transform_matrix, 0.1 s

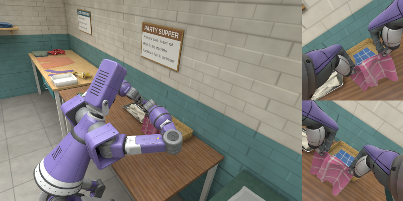R 521 -56 204, 8 12 -99, 99 9 9, 0, tips 15 34 125, 18 49 125, 5 49 124, -13 46 122. L 521 54 204, 8 -12 -99, -100 5 -9, 0, tips 14 -35 125, 18 -49 125, 4 -47 125, -13 -47 121. Base. Camera -221 -848 937, 57 68 -46, 79 -61 7
right matrix: -0.100 0.992 0.078 0.521 0.989 0.090 0.119 -0.056 0.111 0.089 -0.990 0.204; gripper: 0.000; thumb: 0.015 0.034 0.125; index: 0.018 0.049 0.125; middle: 0.005 0.049 0.124; ring: -0.013 0.046 0.122
left matrix: -0.057 -0.995 0.080 0.521 -0.992 0.047 -0.116 0.054 0.112 -0.086 -0.990 0.204; gripper: 0.000; thumb: 0.014 -0.035 0.125; index: 0.018 -0.049 0.125; middle: 0.004 -0.047 0.125; ring: -0.013 -0.047 0.121
base: 0.000 0.000 0.000

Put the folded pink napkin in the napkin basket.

right matrix: -0.099 0.992 0.072 0.543 0.989 0.090 0.119 -0.057 0.111 0.083 -0.990 0.199; thumb: 0.017 0.057 0.116; index: 0.020 0.034 0.119; middle: 0.005 0.045 0.122
left matrix: -0.055 -0.996 0.075 0.543 -0.992 0.046 -0.117 0.054 0.113 -0.080 -0.990 0.199; thumb: 0.018 -0.059 0.115; index: 0.020 -0.034 0.119; middle: 0.004 -0.043 0.122
